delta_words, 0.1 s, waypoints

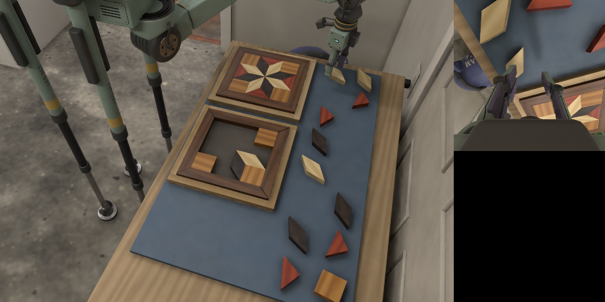R 334 800 954, -1 100 -1, -60 -1 -80, 47. Base. Camera 878, 0 79 61, 100 0 0

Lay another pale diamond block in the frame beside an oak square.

R right 13 down 5 away 15 tipaway 1 tipright 1 B499500500
